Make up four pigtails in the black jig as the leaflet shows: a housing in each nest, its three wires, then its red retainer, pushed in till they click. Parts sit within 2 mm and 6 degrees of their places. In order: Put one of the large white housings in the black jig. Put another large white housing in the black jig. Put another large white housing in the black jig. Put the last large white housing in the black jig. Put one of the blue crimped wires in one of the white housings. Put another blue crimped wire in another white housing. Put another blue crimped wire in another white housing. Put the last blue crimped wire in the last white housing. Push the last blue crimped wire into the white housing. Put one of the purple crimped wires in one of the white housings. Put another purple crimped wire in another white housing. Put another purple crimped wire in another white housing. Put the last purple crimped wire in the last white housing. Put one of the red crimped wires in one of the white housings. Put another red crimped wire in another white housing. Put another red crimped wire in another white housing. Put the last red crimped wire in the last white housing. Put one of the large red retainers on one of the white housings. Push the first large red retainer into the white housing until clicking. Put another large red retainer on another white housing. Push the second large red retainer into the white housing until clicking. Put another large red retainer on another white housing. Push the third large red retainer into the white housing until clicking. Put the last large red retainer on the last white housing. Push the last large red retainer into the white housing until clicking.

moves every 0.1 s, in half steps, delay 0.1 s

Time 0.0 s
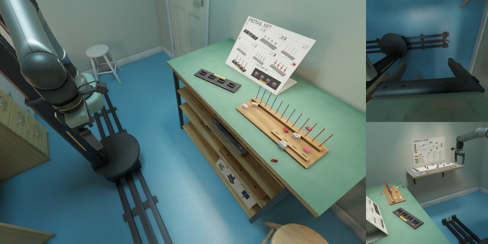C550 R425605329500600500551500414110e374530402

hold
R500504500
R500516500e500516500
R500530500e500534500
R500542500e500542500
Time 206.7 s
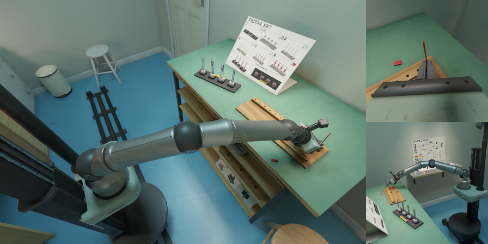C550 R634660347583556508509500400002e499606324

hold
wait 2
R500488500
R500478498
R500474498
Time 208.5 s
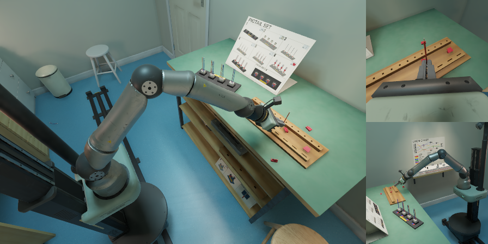C550 R595651371582557506507500400002e466573360

R432502581
R439502585498502500500
R442500587498502500500
R442502589
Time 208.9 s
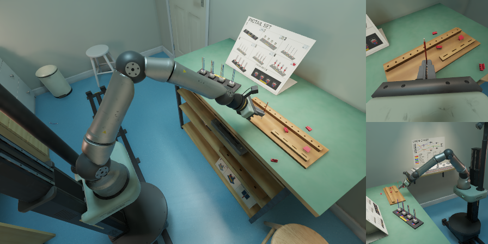C550 R580651388582558505506500400002e452574375

R442502589500502502500
R444500588e455508535
R446500590498502500500e460510532
R459500593498502500500e474516530
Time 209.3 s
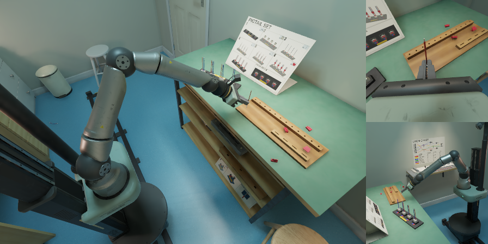C550 R567651408581558504504500400002e442576383

R471500601
R480502603500502502500
R482500602
R482500602
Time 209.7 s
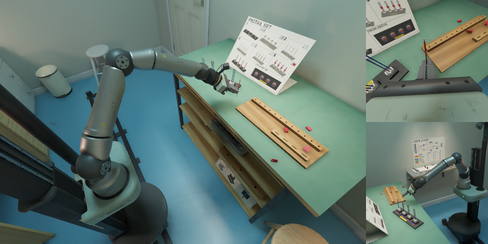C550 R561651430581559502502500400002e441582390

R482502602500500500500
R484502600500502500500
R488502593
R500506566
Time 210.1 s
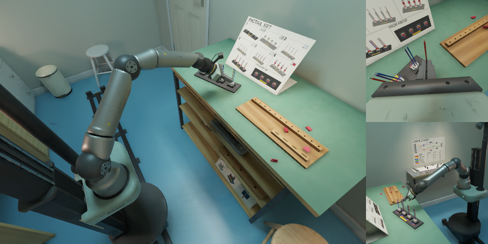C550 R557652452580559500501500400002e444594397

R516510533
R515506513502500502500
hold
hold
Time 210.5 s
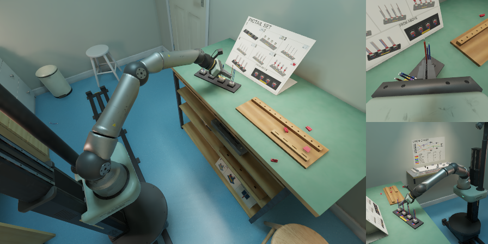C550 R559653459580560501501500400002e448599398

hold
hold
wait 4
R502502500498500498500
R502502500496500499500
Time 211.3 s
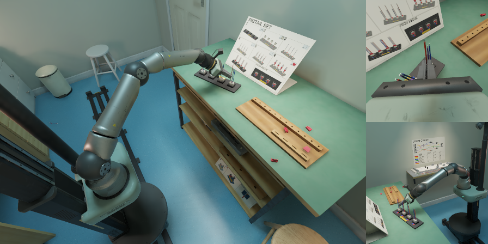C550 R559653459580560501501500400002e448599398

R502506502
R500508500
R500510500
R500508500
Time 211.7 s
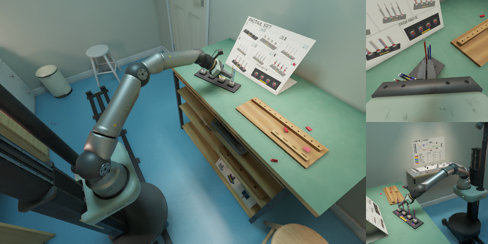C550 R560654459580560500501498400002e448600398

R500506500
R500502500
R500500500
hold
R500502500
R500510500
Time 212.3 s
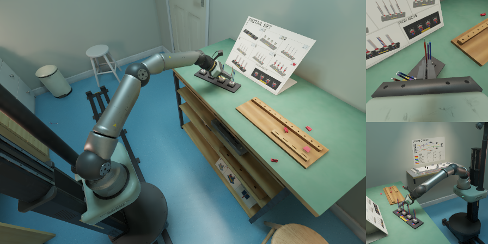C550 R560655459580560500501498400002e448601399

R500518500
R500522500502500500500
R500524500
R500522500
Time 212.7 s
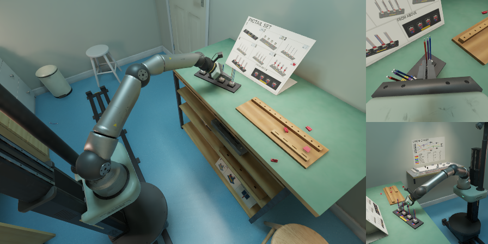C550 R560659459581559500501499400002e448602399

R500528500
R500522500
R500510500
R500500500
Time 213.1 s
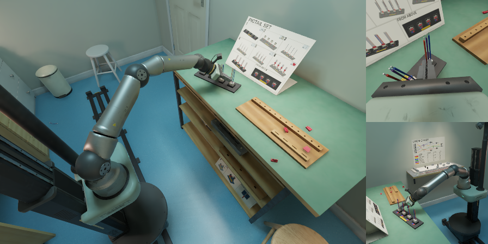C550 R560659459582558500501500400002e447602400

R500494500
R500492500
hold
hold
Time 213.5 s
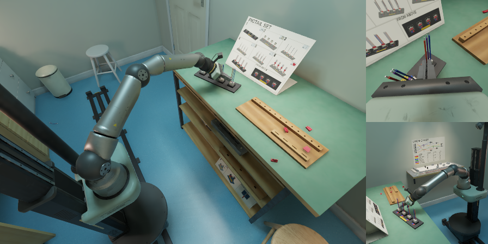C550 R560658459580559500501499400002e448602399

hold
hold
R500502500
R500506500500500500510
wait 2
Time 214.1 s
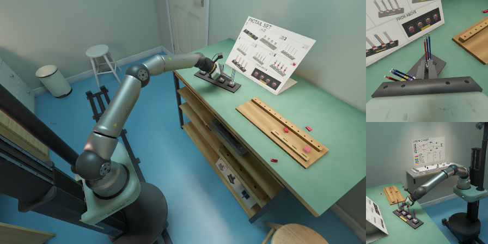C550 R560659459580559500501499400012e448602399

hold
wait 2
R481496496496498501500
R465490489492494500500
R473490481484486500500
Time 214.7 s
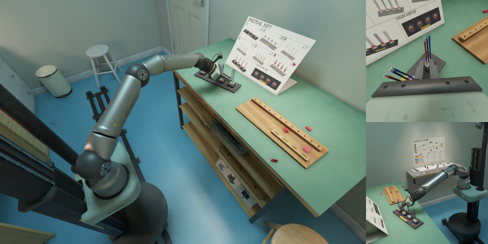C550 R557658458580560500502497400012e444598399

R491500471475480499524
R500502465471476500500
R499498467471474500500
R501500467471476500500
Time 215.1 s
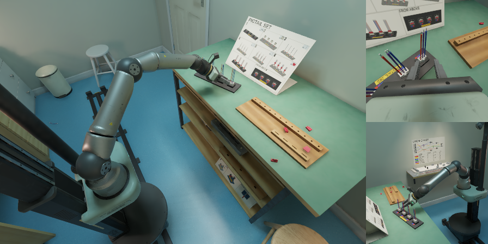C550 R555658452580559502518479404036e442591396

R501502467471476500500
R503500467471476500500
R505500468471476498500
R504502470471476498500
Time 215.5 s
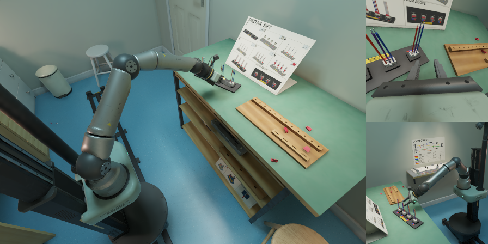C550 R555658445580560504535459416036e442586392

R503502469471476498500
R505500468473474498500
R506500470473476498500
R510500473471476498500
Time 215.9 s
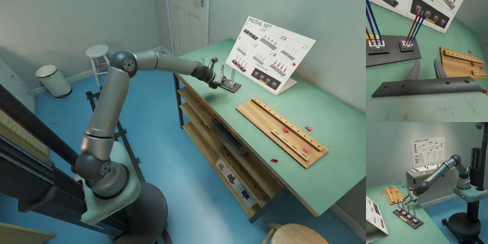C550 R556658438580560507549442435036e442582389

R513500477471476498500
R517500476471476498500
R518500478473476498500
R519502477473476498500
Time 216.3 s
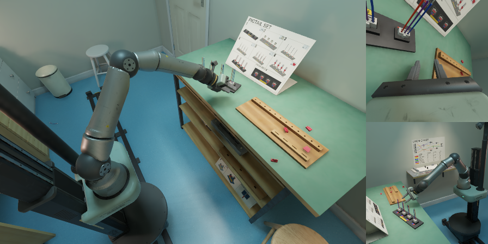C550 R559658433579560508558429460036e446579385

R518502478473474498500
R519500477472474496500
R522500479472476496500
R522500481470476496500
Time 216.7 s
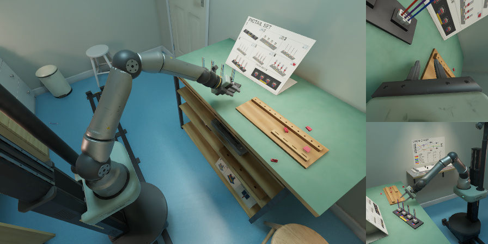C550 R563658428579560510561422488036e450578381

R524500480472476496500
R523500483472474496500
R525500482472474496500
R524500480472476496500
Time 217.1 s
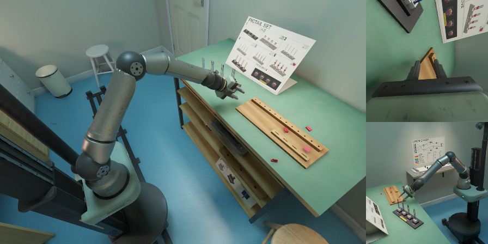C550 R569658424579561512559421517036e455577376

R525502482472476496500
R527500482472476496500
R529500481472474496500
R529500483472474494500
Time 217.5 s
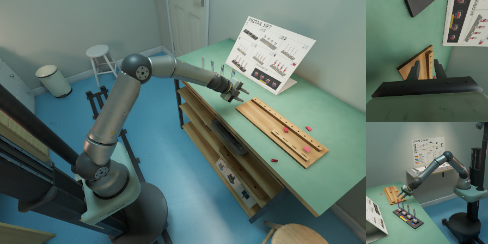C550 R574658419578561514550426544036e462577371

R529500483474476494500
R529502485474476494500
R531500485472474494500
R534500488472474494500
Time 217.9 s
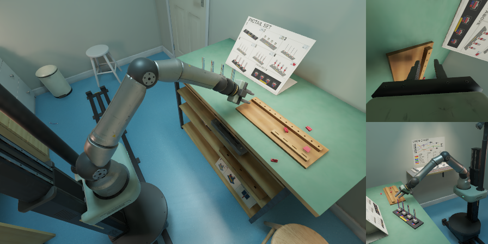C550 R581659416578561516536435567036e468579366

R541500489472476494500
R543500492472476494500
R543500492474474494500
R541500493474474494500
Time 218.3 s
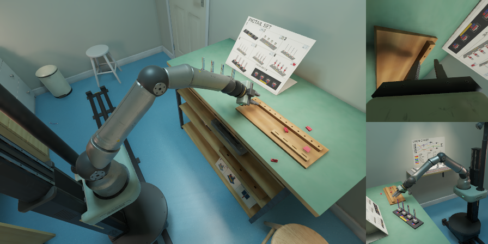C550 R590658414577561518519451585036e477584359

R543502492472474494500
R545500492472474492500
R546500494474474492500
R546500496474474492500
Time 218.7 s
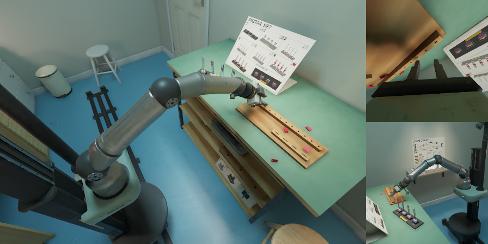C550 R599659412577561520499470595036e486591352

R548500493474476492500
R546500496474476492500
R544500496474476494500
R536502496480480494500
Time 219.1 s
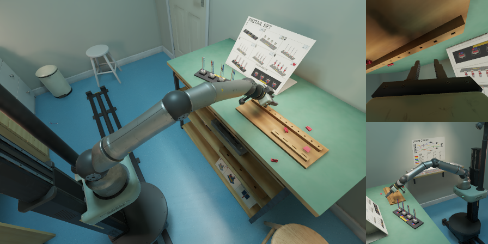C550 R610659411576561522480491598036e493603348

R526500496487486495500
R512498499493492497500
R504500499498498498500
hold
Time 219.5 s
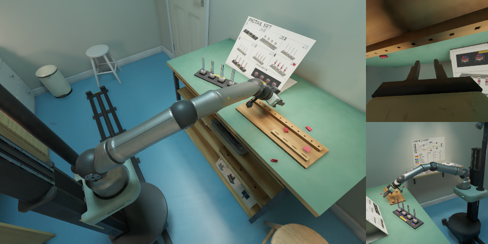C550 R614659410576561523471500596036e495607348

hold
B500497500
B500486500
B500471500
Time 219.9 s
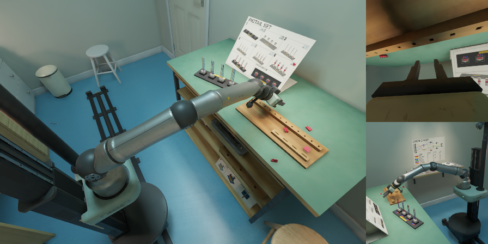C550 R615659410576561523471500596036e496607346

B500457500
B501448500
B501444500
B500445500
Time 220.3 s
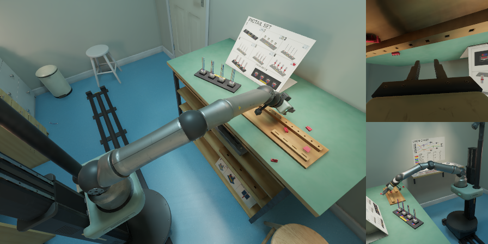C550 R625659393576561523471500596036e508607328

B500451500
B500461500
B500474500
B500489500
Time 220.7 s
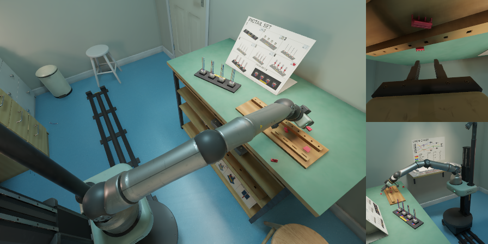C550 R635659375576561523471500596036e517607312

hold
hold
R500510500 B500499500
R500520500
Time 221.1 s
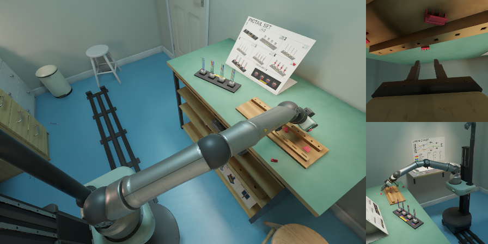C550 R636659374576561523471500596036e517607312

R502522500
R500518502
hold
R500504500
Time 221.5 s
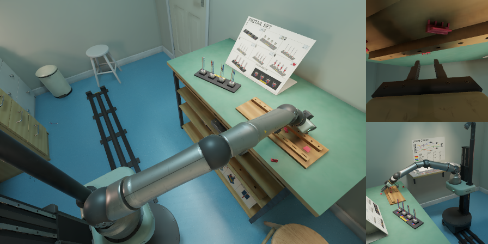C550 R636663374576561523471500596036e517609312

hold
hold
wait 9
R508514500
R515530503500502500500
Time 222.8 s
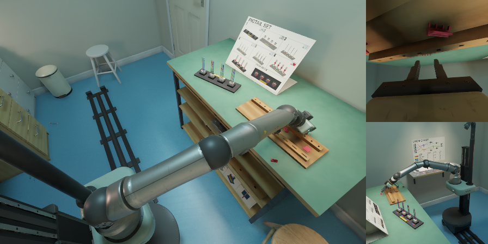C550 R636663374576561523471500596036e518610312

R515534503
R511522504
R506512501
hold
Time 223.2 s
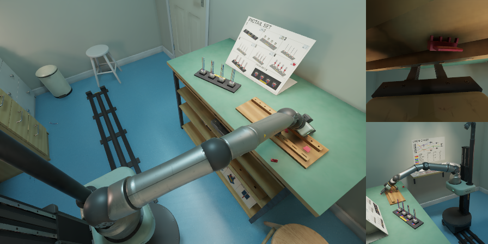C550 R639669375576561522472500596036e519617314

hold
R500500500500500500464
hold
hold
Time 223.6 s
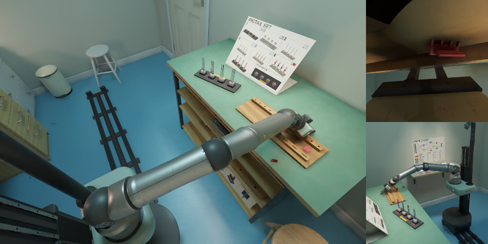C550 R639670375576561522472500596024e519617314

hold
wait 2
R491478498
R481458498502502502500
R468454511512508506500
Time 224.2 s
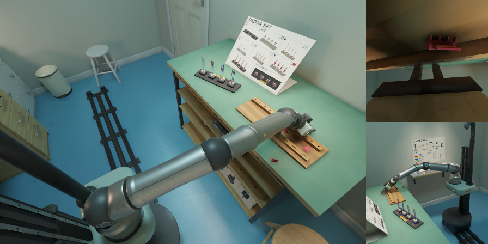C550 R637665374576561522473499596024e518611313

R459472528521516512500
R456478534526520515500
R458482534528520514500
R459484536528518514500
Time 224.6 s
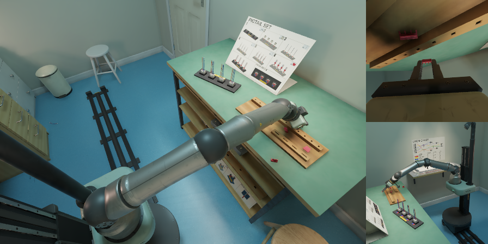C550 R628660381573564524487479597024e514602315

R459484536528518514500
R460484534528520514500
R459486536528520514500
R459486536526520515500
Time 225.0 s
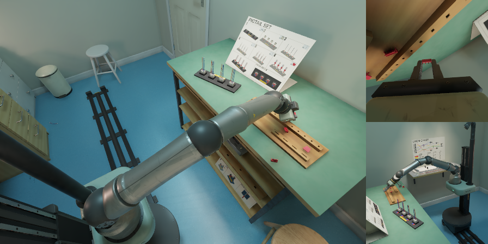C550 R619656389570566527505458591024e509596317

R459484536526520517500
R459484536526520517500
R460484534524522515500
R459484536524522517500
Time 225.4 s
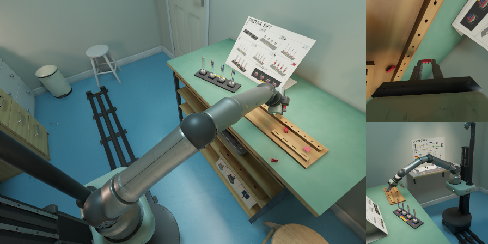C550 R610653397567568529524443578024e505592321

R459486536526522517500
R459486536524522517500
R459484536524520517500
R459484536524520517500
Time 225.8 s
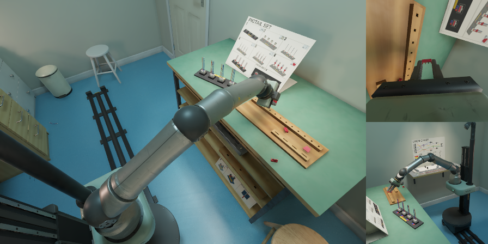C550 R601649405563571532544434560024e501588324

R458484534524522517500
R459486536522522518500
R461484535522522518500
R461484535522524518500
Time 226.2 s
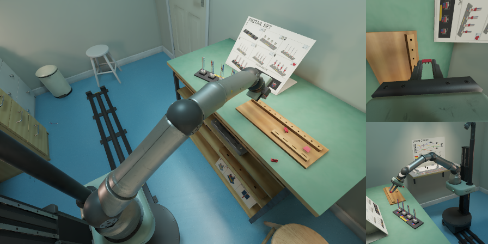C550 R592646412559573535561431539024e497585327

R459486536522524518500
R458486534522522518500
R458484534523522519500e488494509
R459484536521522520500e488496511
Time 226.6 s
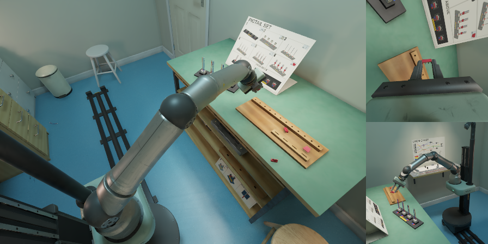C550 R583642420555574538576436515024e493583330

R459484536520524518500e485494514
R459484536520524518500e483494514
R458484534521524520500
R460484534519524520500
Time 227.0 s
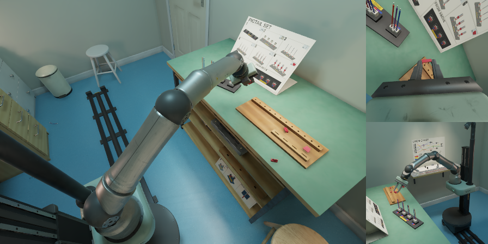C550 R574639428552576540585448490024e490582333

R459484536519524520500
R459486536519524520500
R459484536519524520500
R459484536518524518500
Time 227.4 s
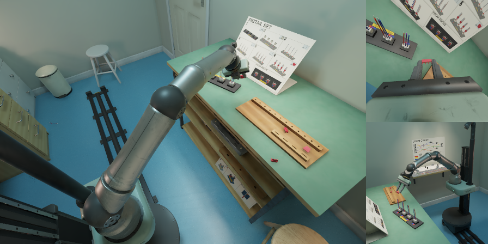C550 R565635436547578542588465467024e486582337

R460486534518524518500
R458486534517524521500
R459484536517524521500
R461484535517524521500
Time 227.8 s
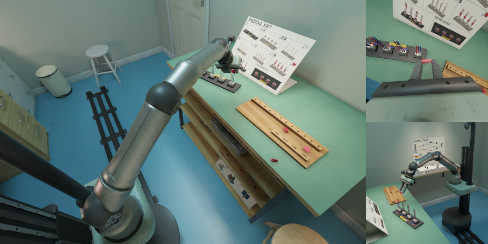C550 R555632444543579544583483447024e482583341

R462484533517524521500
R469488525514518515500
R478492519508512510500
hold
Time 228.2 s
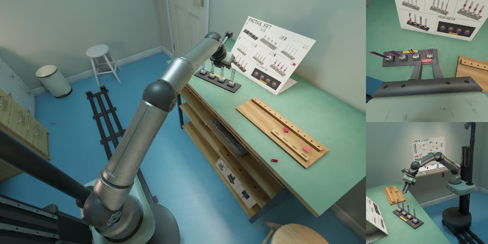C550 R549629450540579546576499435024e479584345

R498500502500502502500
hold
hold
B500501500
B500508500
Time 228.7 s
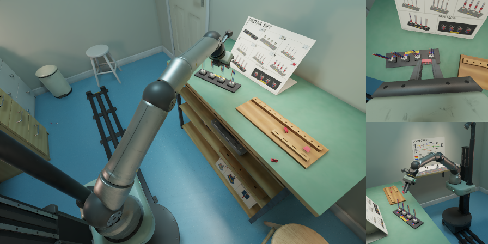C550 R549629450540580546575500434024e479584345

B500520500
B500535500
B500547500
B500555501
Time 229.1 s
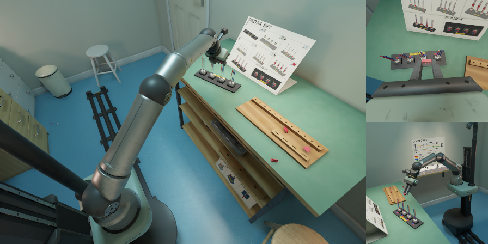C550 R542629462540580546575500434024e472584357

B500558501
B500558500
R500500500 B499555500
B499547500
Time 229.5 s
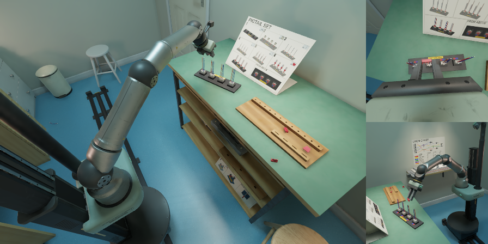C550 R528629484540580546576500434024e459584379

B501536500
B501523500
B499509500
hold
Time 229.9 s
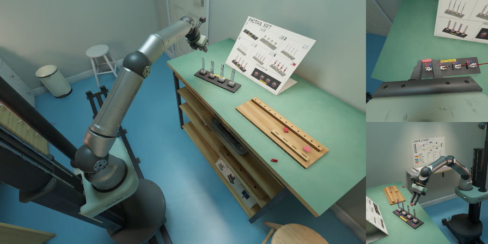C550 R522629494540580545576500434024e453584389

hold
hold
hold
hold
R500520500
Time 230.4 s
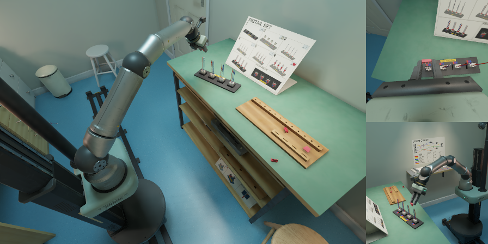C550 R523629493540580546576500434024e454584388

R500542500
R502556500
R500560500
R500562500
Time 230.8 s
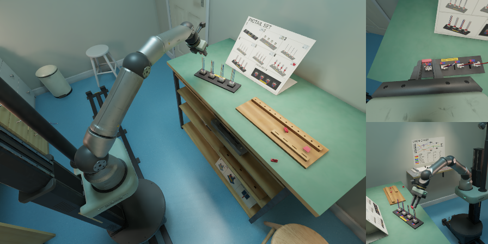C550 R523638493540580546575500434024e454585389

R498564500
R500564498
R500562498
R498550498
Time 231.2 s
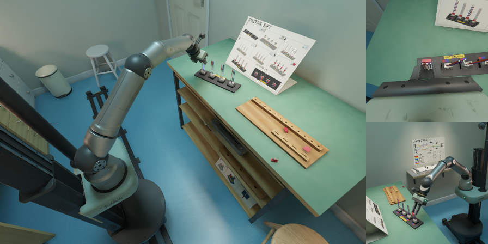C550 R523653493540580546576500434024e455587390

R497536497
R500518498
hold
R500500500
